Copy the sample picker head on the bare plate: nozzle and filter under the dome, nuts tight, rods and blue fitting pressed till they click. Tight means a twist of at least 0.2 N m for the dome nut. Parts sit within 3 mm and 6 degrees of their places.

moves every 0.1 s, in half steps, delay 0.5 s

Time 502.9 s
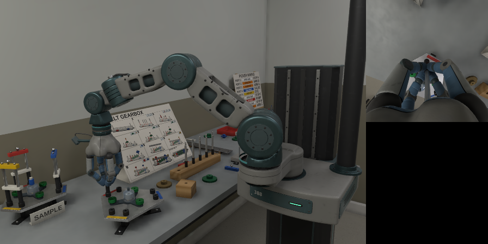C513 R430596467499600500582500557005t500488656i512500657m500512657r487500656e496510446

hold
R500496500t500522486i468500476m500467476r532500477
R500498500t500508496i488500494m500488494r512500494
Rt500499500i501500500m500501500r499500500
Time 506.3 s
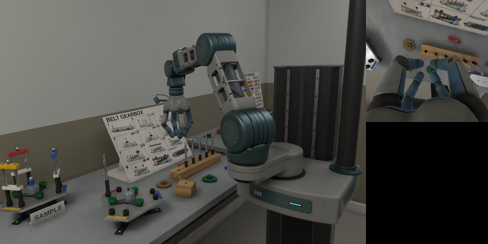C513 R492577536500600499596500529028t500477657i523500657m500524657r476500658e522496472

hold
R498514500
R498534500500502500500e501516504
R500562500
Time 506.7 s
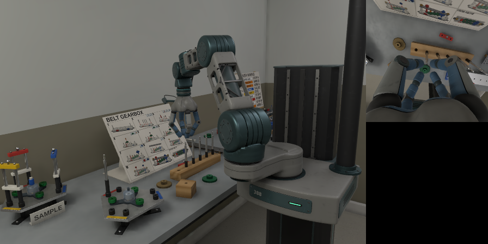C513 R496578540500600500596500528028t500477657i523500657m500524657r476500658e522497475

R500584500
R498596500
R500594500
R502576500
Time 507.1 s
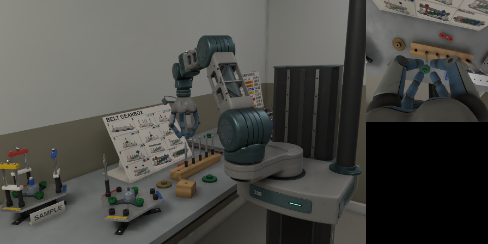C513 R496581540500600500596500527028t500477657i523500657m500524657r476500658e522498475

R500556500
R500536500
R500520498
R500508500
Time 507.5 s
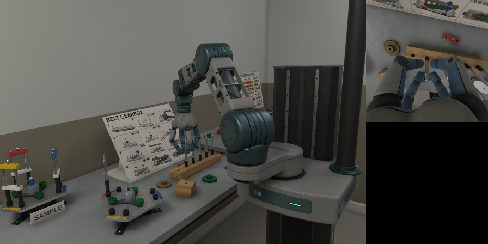C513 R496600540501600500596500527028t500477657i523500657m500524657r476500658e520504480

R500502500
hold
hold
Rt500504500i496500500m500495500r505500500
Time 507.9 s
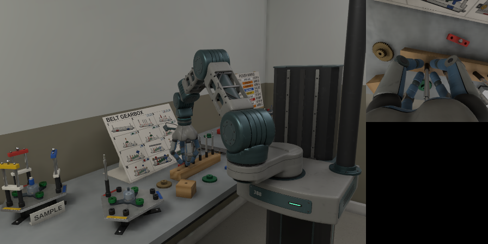C513 R496609540500600500596500527028t500477657i523500657m500524657r476500658e519507483

hold
Rt500505500i496500500r505500500
Rt500505500i496500500m500495500r505500500
Rt500505500i496500500m500495500r505500500
Rt500505500i496500500m500495500r505500500
Rt500505500i496500500m500495500r505500500
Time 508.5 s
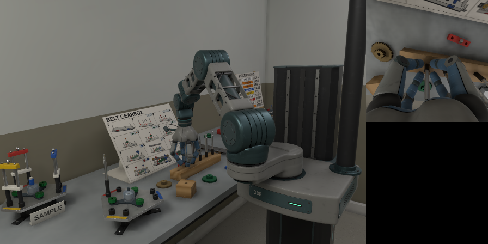C513 R496609540500600500596500527025t500478657i522500657m500522657r478500658e519507483

Rt500503500i496500500m500498500r506500500
Rt500499500i498500501m500500499r501500500
Rt500511494i484500491m500482490r518500490
Rt500523486i469500478m500466477r533500476
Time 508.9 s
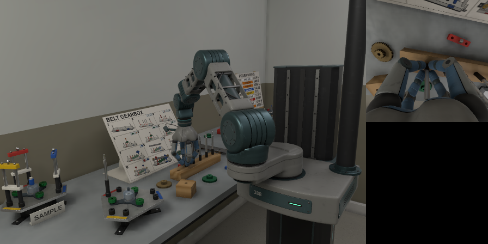C513 R496609540500600500596500527013t500484657i517500657m500516657r484500658e519507483

Rt500530479i459500465m500458465r543500463
hold
Rt500526482i463500470m500462470r539500468
R500496500t500521487i470500478m500468478r532500476
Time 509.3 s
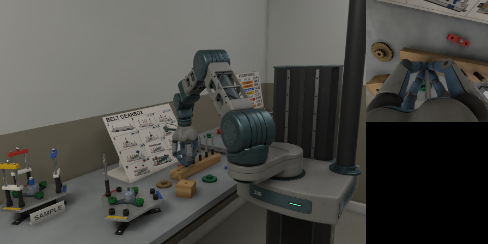C513 R496609540500600500596500527011t500486658i515500658m500515658r486500659e519507483

R500488500t500520487i471500479m500470479r531500477
R500476500
R500462500
R500444500
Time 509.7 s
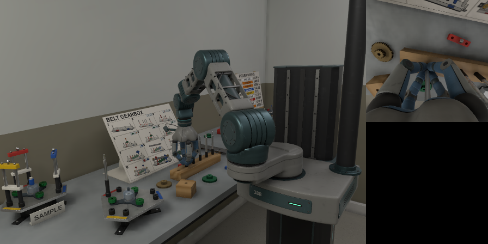C513 R496609540500600500596500527006t500488657i513500657m500513657r488500657e519507483

R500428500
R495422495
R486424486t500523485i467500475m500466475r535500473
R469440468t500525483i464500471m500462471r538500469
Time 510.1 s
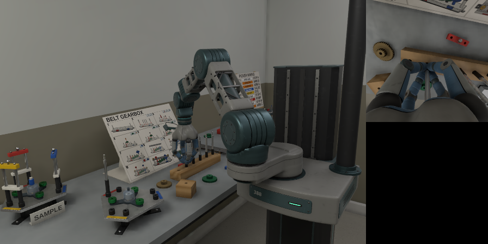C513 R496605540500600500596500527006t500488657i513500657m500513657r488500657e520505481

R451466447498502500500t500528480i461500466m500459466r541500464
R437486431t500526482i463500469m500462469r539500467
R430496426t500521487i470500478m500468478r533500476e488500459
R428500424500502500500i469500477m500468477r533500475e488506459
